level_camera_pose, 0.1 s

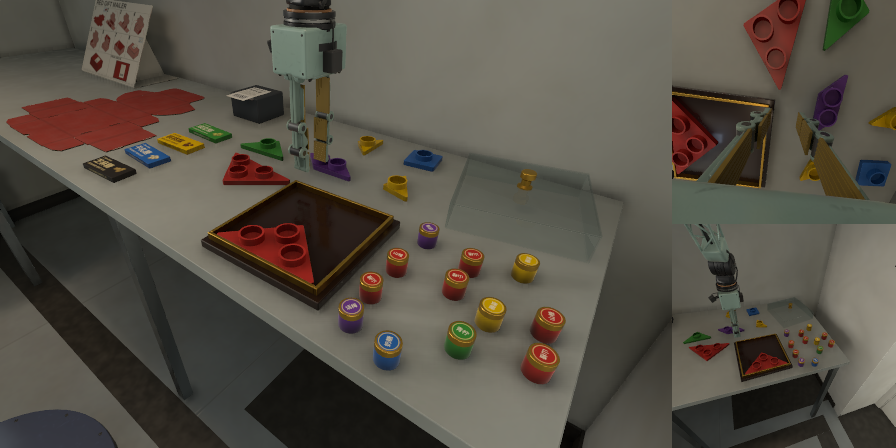R -46 334 732, -1 100 -2, 58 2 82, 51. Base. Camera 1236, 1 57 82, 100 -1 0
R488584433499600498558502582051 B500500500

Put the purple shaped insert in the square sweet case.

R491584449500600500558500582051
